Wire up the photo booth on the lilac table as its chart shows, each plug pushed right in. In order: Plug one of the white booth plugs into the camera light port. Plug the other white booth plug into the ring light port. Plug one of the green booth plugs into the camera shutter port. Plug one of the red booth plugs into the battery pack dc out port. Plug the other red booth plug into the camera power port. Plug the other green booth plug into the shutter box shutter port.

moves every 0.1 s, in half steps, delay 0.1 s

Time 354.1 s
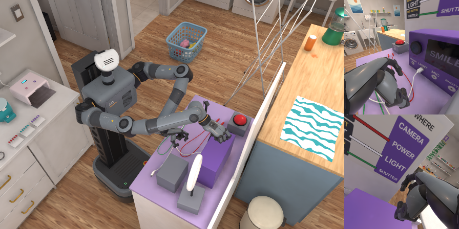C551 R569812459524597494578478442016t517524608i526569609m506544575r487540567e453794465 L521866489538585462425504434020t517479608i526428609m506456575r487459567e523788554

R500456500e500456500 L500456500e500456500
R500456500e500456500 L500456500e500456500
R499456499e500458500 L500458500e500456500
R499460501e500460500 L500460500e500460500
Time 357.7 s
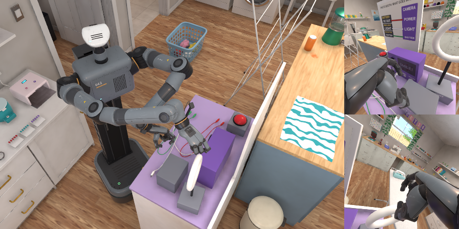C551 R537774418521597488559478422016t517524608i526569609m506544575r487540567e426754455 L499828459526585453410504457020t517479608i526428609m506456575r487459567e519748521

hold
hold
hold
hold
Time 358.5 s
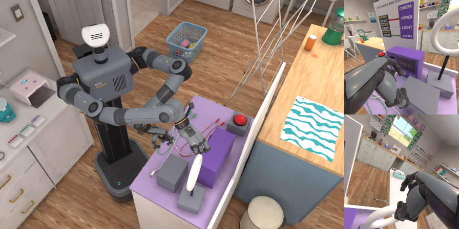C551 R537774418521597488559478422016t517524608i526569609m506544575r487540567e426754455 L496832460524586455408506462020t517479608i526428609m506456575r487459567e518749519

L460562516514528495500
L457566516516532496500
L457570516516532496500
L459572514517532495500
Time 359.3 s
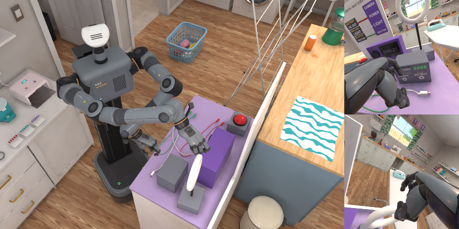C551 R536774418521597488559478422016t517524608i526569609m506544575r487540567e426754455 L477865466513594468402518513020t517479608i526428609m506456575r487459567e506764506

L485564478509518497500
L492546477506512497500
L498526486
L499506496
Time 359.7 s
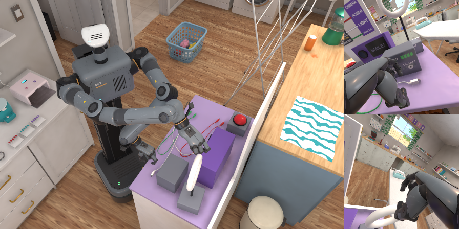C551 R537774417521597488559478422016t517524608i526569609m506544575r487540567e426754455 L474878461512595472405519526020t517479608i526428609m506456575r487459567e500773502

hold
hold
hold
hold
Lt505492504i499507503
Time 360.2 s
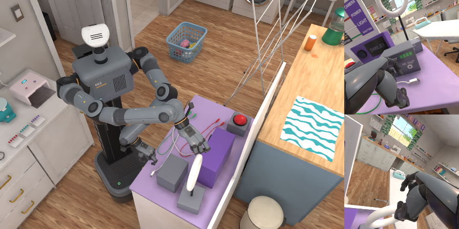C551 R537774418521597488559478422016t517524608i526569609m506544575r487540567e426754455 L474878461511595472405519526020t517479608i526428609m506456575r487459567e500773502

Lt505477500
Lt504476499i499505503
Lt503475496i500499503
Lt502481496i500497503
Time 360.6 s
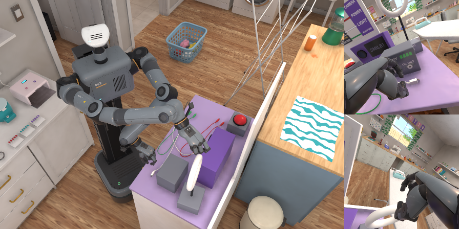C551 R537774418521597488559478422016t517524608i526569609m506544575r487540567e426754455 L474878461511595472405519526000t522459608i526434612m506456575r487459567e500773502

Lt502488498i500497503
Lt500495502i500497503
Lt500499505i500497503
Lt499501506i500496503
Lt499502505i500496503
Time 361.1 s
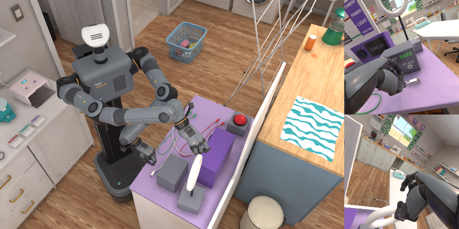C551 R537774418521597488559478422016t517524608i526569609m506544575r487540567e426754455 L474878461511595472405519526000t524445610i526429618m506456575r487459567e500773502

Lt499502505i500496503
Lt499502504i500496503
L501502499t500502503i501495502
L503510492500504500500t500502502i501495502
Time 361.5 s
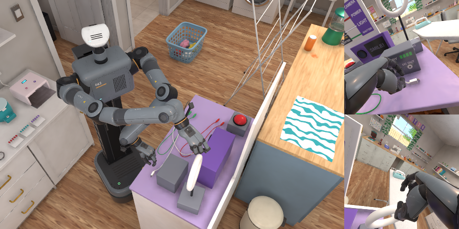C551 R537774418521597488559478422016t517524608i526569609m506544575r487540567e426754455 L474878461511595472405519526000t522447616i526423621m506456575r487459567e500773502

L506520483501508501500t500503503i501495502
L509526480501508501500t499504504i500495502
L509526480500508500500t499504503i500495502
L506526483i500495501
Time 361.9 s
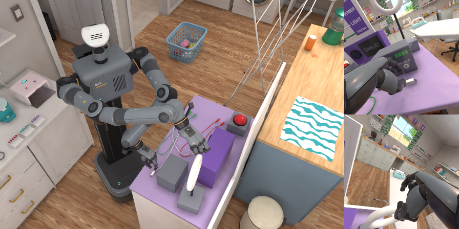C551 R537774418521597488559478422016t517524608i526569609m506544575r487540567e426754455 L476882458510595472407518531000t522451620i527417624m506456575r487459567e500775502

L505524487
L503516494
hold
hold
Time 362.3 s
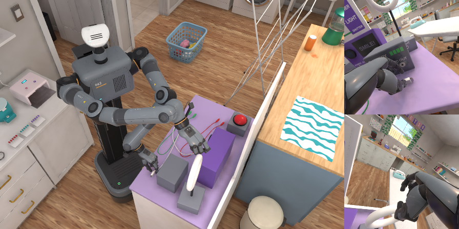C551 R537774418521597488559478422016t517524608i526569609m506544575r487540567e426754455 L477887455509595472407519532001t522453620i527413625m506456575r487459567e499778502

hold
L499500499
L497500497500502500500
L496502496499506501500
L495502494499506501500
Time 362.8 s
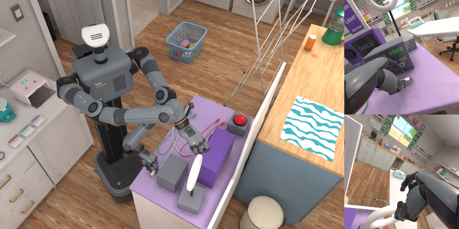C551 R537774418521597488559478422016t517524608i526569609m506544575r487540567e426754455 L476887455509595471407518533002t522453621i527413625m506456575r487459567e499779502

L496502493500504500500
L495502494500506500500
L497504497
L499506499
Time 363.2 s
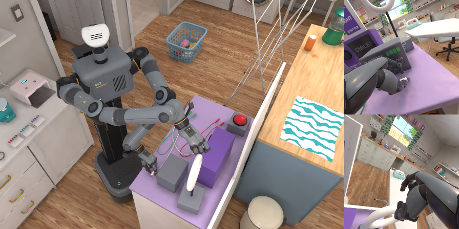C551 R537774418521597488559478422016t517524608i526569609m506544575r487540567e426754455 L475887454507595471409518537002t522453621i527413625m506456575r487459567e498779501

L500510500
L500512500
L500510500
L500510500
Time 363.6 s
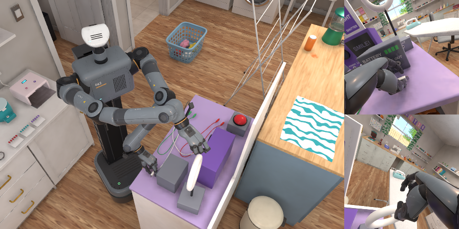C551 R537774418521597488559478422016t517524608i526569609m506544575r487540567e426754455 L475890453507595471409518537002t522453621i527413625m506456575r487459567e498780501

L499510501
L499510501
L501498501
Lt499504502
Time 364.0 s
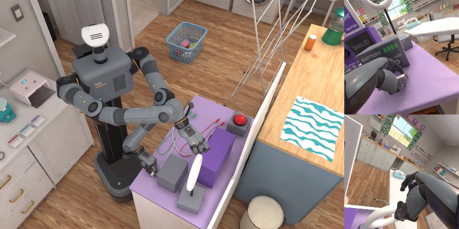C551 R536773418521597488559477422016t517524608i526569609m506544575r487540567e426754455 L475891454507595470409518537000t522450619i527413625m506456575r487459567e497782501

hold
Lt500501500
hold
Lt501500500
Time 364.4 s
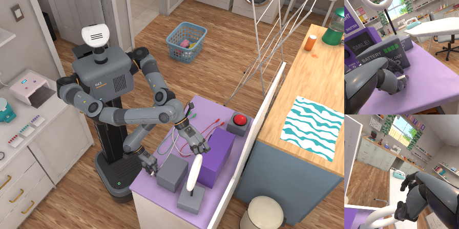C551 R537774418521597488559478422016t517524608i526569609m506544575r487540567e426754455 L475890454507595471409518537002t522453621i527413625m506456575r487459567e497781501

Li499514500
Lt500499500i499508502
Li499508502
Lt499498499i499508501
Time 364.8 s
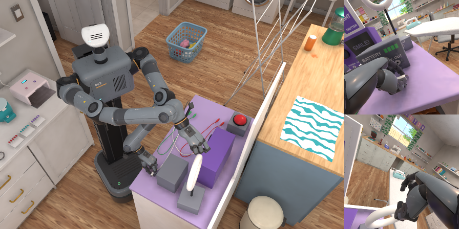C551 R537774418521597488559478422016t517524608i526569609m506544575r487540567e426754455 L475891454507595471409518537000t522452620i526422626m506456575r487459567e497781501

Lt499500500i499512500
Li499513499
Li499513499
Lt501501500i499514498
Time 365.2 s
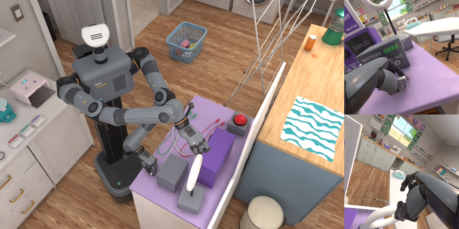C551 R537774418521597488559478422016t517524608i526569609m506544575r487540567e426754455 L475890454507595470409518537000t521453621i526430627m506456575r487459567e497781501

Lt502499500i499515497
Lt503497499i499515496
Lt503494498
Lt503491497
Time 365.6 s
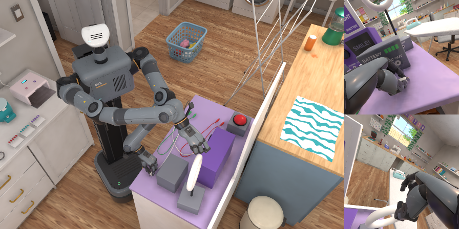C551 R537774418521597488559478422016t517524608i526569609m506544575r487540567e426754455 L475890454507595470409518537000t522455622i525434627m506456575r487459567e497781501

hold
L497500500500498500500
L497496503500492500500
L498494504500486500500
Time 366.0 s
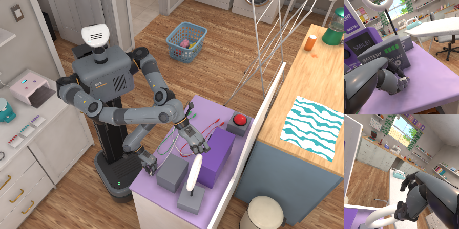C551 R537774418521597488559478422016t517524608i526569609m506544575r487540567e426754455 L475890454508595470408518535000t522455622i525434627m506456575r487459567e497781501

L497494506500480500500
L496494504500474500500
L496496504500470500500
L497500506500466500500
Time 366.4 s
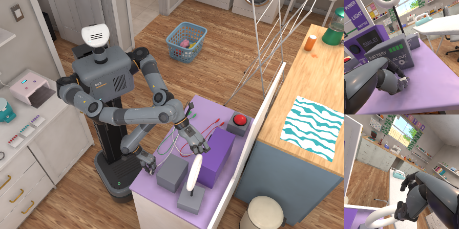C551 R537774418521597488559478422016t517524608i526569609m506544575r487540567e426754455 L475889455512595472404518519000t522456622i525434627m506456575r487459567e496783501

L497500506500464500500
L497502506500464500500
L498500504500464500500
L500500506500464500500
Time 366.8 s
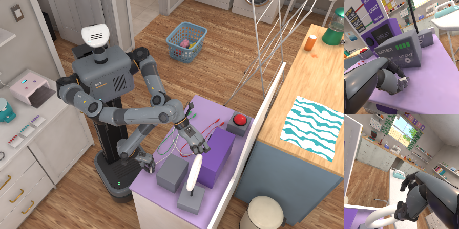C551 R537774418521597488559478422016t517524608i526569609m506544575r487540567e426754455 L474889456519595476402518496000t522456622i525434627m506456575r487459567e493788501

L500500506500466500500
L500502506500468500500
L501500504500470500500
L503500506500470500500
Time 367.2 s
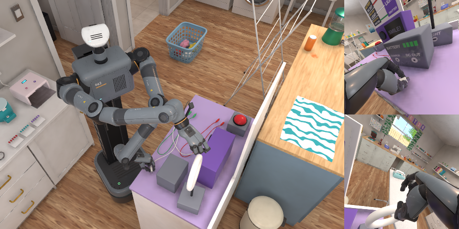C551 R537774418521597488559478422016t517524608i526569609m506544575r487540567e426754455 L475889457525595482406518470000t522456622i525434627m506456575r487459567e490793501

L504498507500468500500
L504500507500468500500
L505500506500470500500
L507500504500470500500
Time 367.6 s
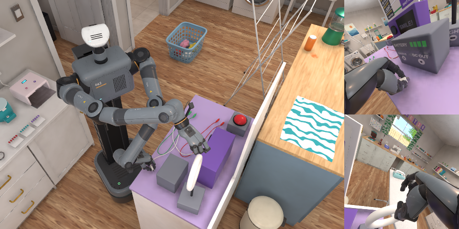C551 R537774418521597488559478422016t517524608i526569609m506544575r487540567e426754455 L476889459529595489418519446000t522456622i525434627m506456575r487459567e487796502

L508502506500468500500
L510502507500468500500
L510500507500468500500
L510500507500468500500
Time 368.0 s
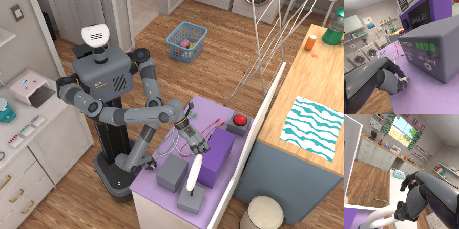C551 R537774418521597488559478422016t517524608i526569609m506544575r487540567e426754455 L478889460531595496433519428000t522456622i525434627m506456575r487459567e485799502

L511502506500468500500
L510502505500476500500
L503500503
L500500500500498500500
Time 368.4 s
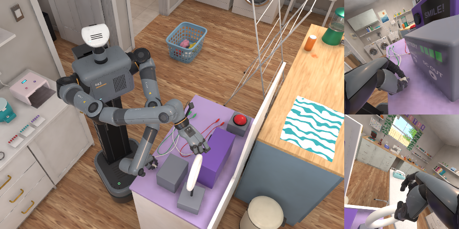C551 R537774418521597488559478422016t517524608i526569609m506544575r487540567e426754455 L480889462531595503449519416000t522456622i525434627m506456575r487459567e484802503

L500500500
hold
hold
L501504501497500500500
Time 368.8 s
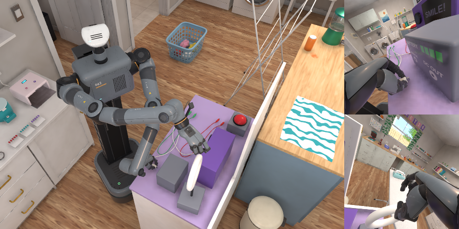C551 R537774418521597488559478422016t517524608i526569609m506544575r487540567e426754455 L479889462531595503449519416000t522456622i525434627m506456575r487459567e483802503

L501508501
L501510501
L500500500
Lt499496498
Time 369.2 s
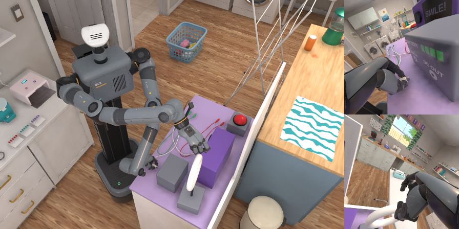C551 R536773418521597488559478422016t517524608i526569609m506544575r487540567e426754455 L479890462531595502449518416000t523455622i525434627m506456575r487459567e484802503

Lt498494496
Lt498491494
Lt499487493
Lt501484493
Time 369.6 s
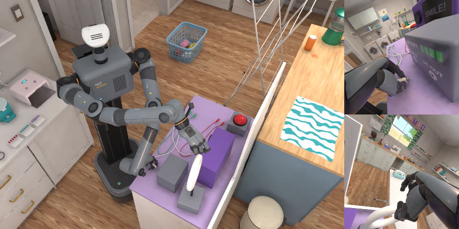C551 R537774417521597488559478422016t517524608i526569609m506544575r487540567e426754455 L480890462531595502449518416000t520456621i525435626m506456575r487459567e484802503

Lt504482493
hold
hold
hold
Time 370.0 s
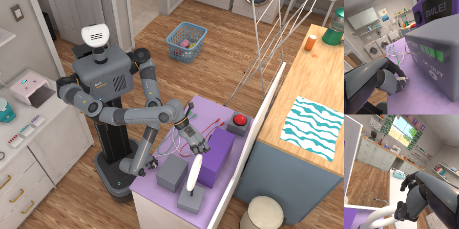C551 R537774418521597488559478422016t517524608i526569609m506544575r487540567e426754455 L480890462531595502449518416000t518452620i525432627m506456575r487459567e484802503

hold
hold
hold
hold
hold
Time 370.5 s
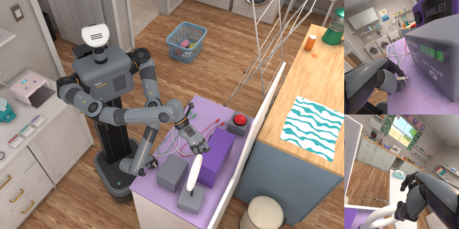C551 R537774418521597488559478422016t517524608i526569609m506544575r487540567e426754455 L480890462531595502449518416000t519451620i525432627m506456575r487459567e484802503

hold
hold
hold
hold
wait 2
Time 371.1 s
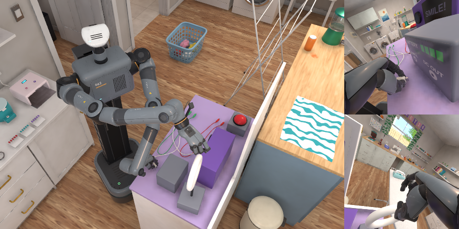C551 R537774418521597488559478422016t517524608i526569609m506544575r487540567e426754455 L480890462531595502449518416000t519451620i525432627m506456575r487459567e484802503

hold
hold
hold
hold
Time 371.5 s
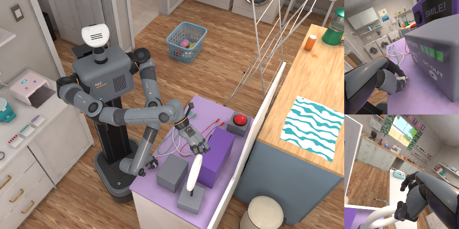C551 R537774418521597488559478422016t517524608i526569609m506544575r487540567e426754455 L480890462531595502449518416000t519451620i525431627m506456575r487459567e484802503

hold
hold
hold
hold
hold
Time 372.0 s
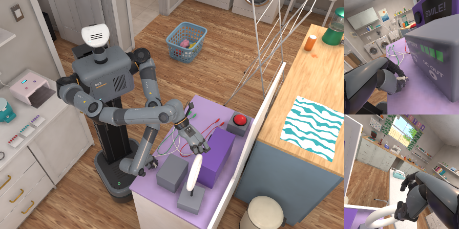C551 R537774418521597488559478422016t517524608i526569609m506544575r487540567e426754455 L480890462531595502449518416000t519451620i525431627m506456575r487459567e484802503

hold
hold
hold
hold
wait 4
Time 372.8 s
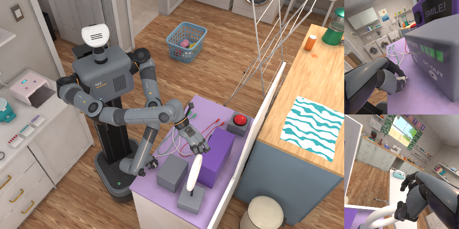C551 R537774418521597488559478422016t517524608i526569609m506544575r487540567e426754455 L480890462531595502449518416000t519451620i525431627m506456575r487459567e484802503

hold
hold
hold
hold
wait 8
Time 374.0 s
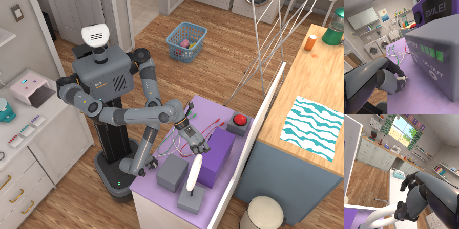C551 R537774418521597488559478422016t517524608i526569609m506544575r487540567e426754455 L480890462531595502449518416000t519451620i525431627m506456575r487459567e484802503

hold
hold
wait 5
Lt502510504i500499500
Lt504527506i501484501
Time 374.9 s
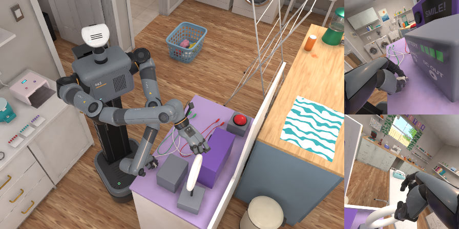C551 R537774418521597488559478422016t517524608i526569609m506544575r487540567e426754455 L480890462531595502449518416000t519451620i525431627m506456575r487459567e484802503

Lt508534506i502482501
Lt508534504i502483500
Lt503534501
Lt493528500i500499499
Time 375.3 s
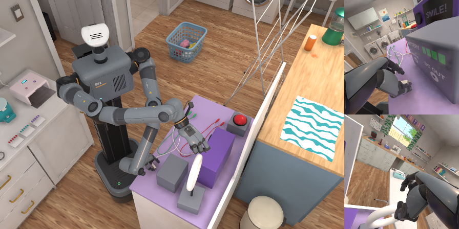C551 R536773418521597488559477422016t517524608i526569609m506544575r487540567e426754455 L479889462531595502450518416022t528473625i527413628m506456575r487459567e484802503

Lt483515499i500503499
Lt485498500
Lt488495499i500502500
Lt491495500
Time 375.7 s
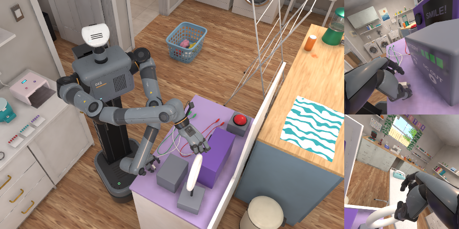C551 R537774418521597488559478422016t517524608i526569609m506544575r487540567e426754455 L480888461531595500450517415027t523479625i527415627m506456575r487459567e485801503

hold
hold
L500492506t494509500i501490498
L500472506t495515496i500496496
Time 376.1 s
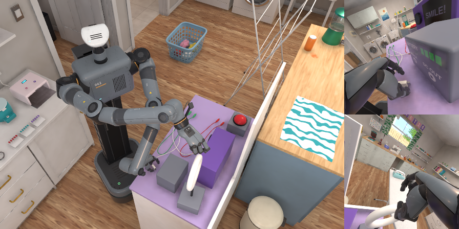C551 R536774417521597488559478422016t517524608i526569609m506544575r487540567e426754455 L480889461531595500450517415021t521474624i527416627m506456575r487459567e485801503

L502458496498504504500t500517492i500501491
L502456490495510510500i499507490
L503466486491518514500t501505493i500504493
L505478485490524518500t500500499i500502500m500500499r500500499
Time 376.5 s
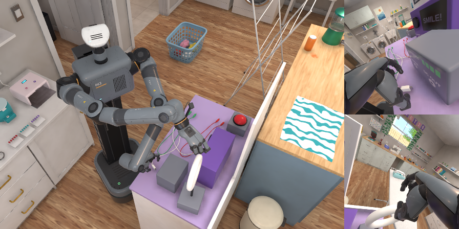C551 R537774417521597488559478422016t517524608i526569609m506544575r487540567e426754455 L480881460527596498446514417037t517490618i527416619m506456575r487459567e491796503

L502476487494530517500t500490498i499509499m500500497r500500497
L502466490497532514500t500498500i500503499m500500499r500501499
L499460493503534511500t501493499i500507497m500500498r500500498
L500458494505534509500t501491498i500508497m500500497r500500497
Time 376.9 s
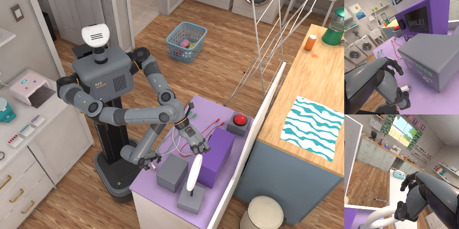C551 R537774418521597488559478422016t517524608i526569609m506544575r487540567e426754455 L480875457514598488428502430029t517485616i527423616m506456573r487459565e501788505

L502456496508534506500t501491498
L503456497508534503500t500507498i501492500m500500503r500500502
L507458496510534502500m500500504
L513460493511534500500t499511500r500500504
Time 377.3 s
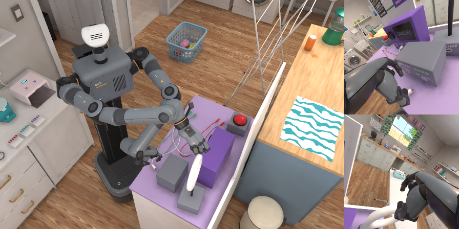C551 R537774418521597488559478422016t517524608i526569609m506544575r487540567e426754455 L480864456505599491411501455026t518482614i526424614m506456573r487460564e506780506

L520464489511534500500
L524468488511534500500
L530472485511532500500
L534478484513532499500
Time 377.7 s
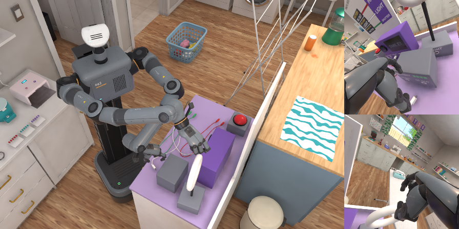C551 R537774418521597488559478422016t517524608i526569609m506544575r487540567e426754455 L484857454504600498403503477037t517490614i527418615m506456575r487459567e510772508

L536480483513534499500
L539482483513534499500
L540484481511532497500
L540486481511532497500
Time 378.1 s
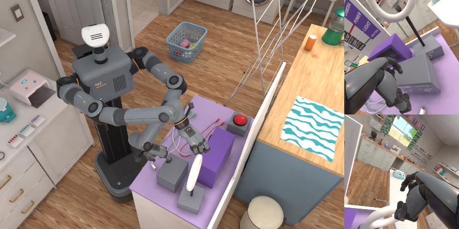C551 R537774418521597488559478422016t517524608i526569609m506544575r487540567e426754455 L493853451505600508400505506037t517490614i527418615m506456575r487459567e513766511

L540488481511534497500
L540492481513534496500
L540494481513532496500
L537498481513532496500
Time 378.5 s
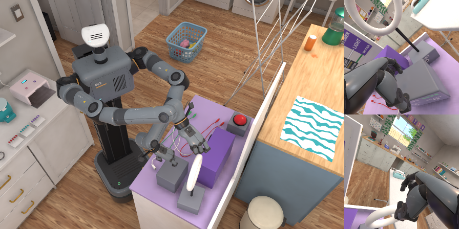C551 R537774418521597488559478422016t517524608i526569609m506544575r487540567e426754455 L503850447510598516405505532037t517490614i527418615m506456575r487459567e515762513

L534508484513532496500
L530516488510530496500
L519512493506518497500
hold
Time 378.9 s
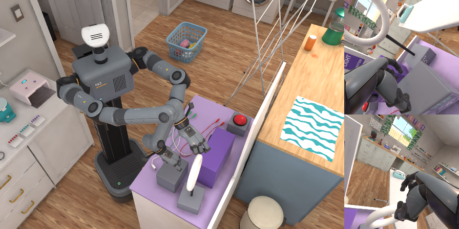C551 R537774418521597488559478422016t517524608i526569609m506544575r487540567e426754455 L510852444517596521415503553037t517490614i527418615m506456575r487459567e517761515

hold
hold
hold
hold
Lt500504503i501493502m500499505r500500501
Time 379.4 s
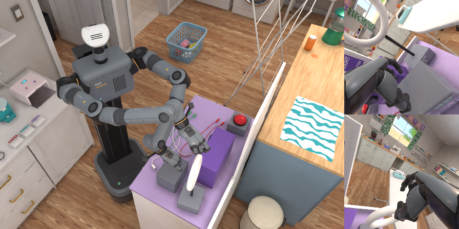C551 R536774418521597488559478422016t517524608i526569609m506544575r487540567e426754455 L510852444518596521415504553037t517490614i527418615m506456575r487459567e517761515

Lt499518507i502479501m500488524r500501512
Lt499533503i503464496m500454539r499476540
Lt500540491i504464491m500423528r495438546
Lt501530486i503475491m500425508r492411522
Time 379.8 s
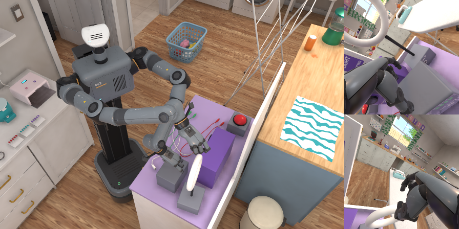C551 R537774418521597488559478422016t517524608i526569609m506544575r487540567e426754455 L510852444517596521415504553069t516507621i529397616m506445599r487459582e517761515

Li501486493
Lm500482493
Lt500502498r499490494
L499502501
